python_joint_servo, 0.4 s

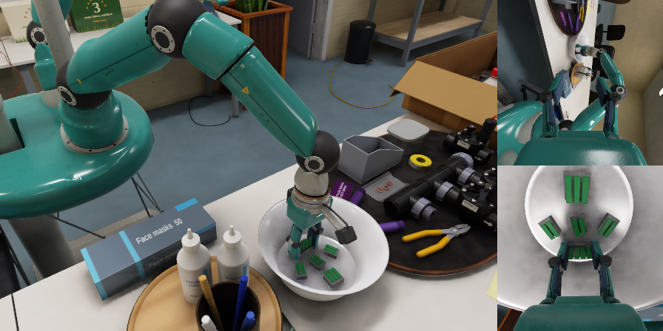R joints 61 37 81 -14 45 38, 306 -656 740, 0 0 -100, -100 0 0, 37. L joints -31 28 99 53 47 -8, 417 -173 1078, -7 -87 -49, -4 -49 87, 57. Torso joints 468. Camera -48 -964 1295, 46 65 -61, 82 -57 0
right.servo_j([1.059, 0.649, 1.406, -0.238, 0.790, 0.657])
right.gripper.move(0.037)
left.servo_j([-0.549, 0.490, 1.729, 0.933, 0.827, -0.148])
left.gripper.move(0.057)
torso.move(0.468)

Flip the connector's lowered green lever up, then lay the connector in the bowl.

right.servo_j([1.057, 0.651, 1.402, -0.239, 0.793, 0.651])
right.gripper.move(0.057)
